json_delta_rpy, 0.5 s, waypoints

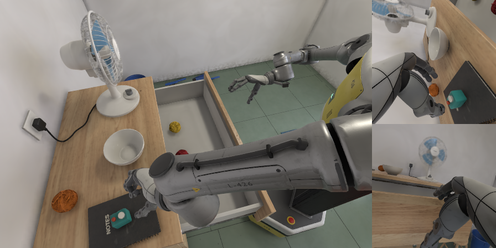R 473 -14 921, 32 63 -71, 80 23 56, 104, tips 9 -10 133, 25 112 135, 6 113 135, -11 113 131. L 539 658 1078, 36 57 -74, -85 52 -1, 61, tips 12 -12 134, 26 -89 135, 7 -90 136, -11 -44 71. Camera 331 684 1594, 35 -49 -80, -85 -52 -5

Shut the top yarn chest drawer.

{"right": {"position": {"x": -17.1, "y": 21.7, "z": -96.6}, "rotation": {"roll": -23.7, "pitch": -8.5, "yaw": 12.5}, "thumb": {"thumb_x": 0.0, "thumb_y": 0.1, "thumb_z": 0.0}, "index": {"index_x": 0.0, "index_y": -0.1, "index_z": 0.0}, "middle": {"middle_x": 0.1, "middle_y": 0.0, "middle_z": 0.0}}, "left": {"position": {"x": -20.6, "y": -25.1, "z": 32.6}, "rotation": {"roll": -0.6, "pitch": 0.1, "yaw": 0.0}, "thumb": {"thumb_x": -0.1, "thumb_y": 0.6, "thumb_z": 0.0}, "index": {"index_x": 0.0, "index_y": 0.4, "index_z": 0.0}, "middle": {"middle_x": 0.0, "middle_y": -0.2, "middle_z": 0.0}, "ring": {"ring_x": 0.0, "ring_y": 0.0, "ring_z": -0.1}}}
